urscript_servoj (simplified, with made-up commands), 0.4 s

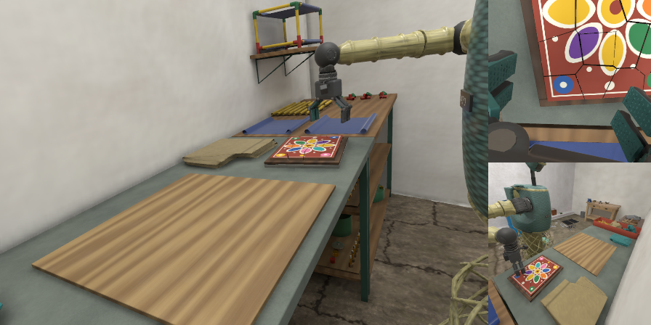R joints 118 97 61 124 86 91 -41, 492 -550 100, 1 0 -100, 94 -35 1, 112. Torso joints 609. Base. Camera 328 579 344, 41 -86 -31, -91 -38 -13
servoj([2.0578, 1.6964, 1.0689, 2.1699, 1.5040, 1.5825, -0.7230])
rq_move(1)
set_torso([0.609])
set_base([0.000, 0.000, 0.0000])

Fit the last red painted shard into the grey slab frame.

servoj([2.1098, 1.7747, 1.1645, 2.3610, 1.5808, 1.7306, -0.6021])
rq_move(2)
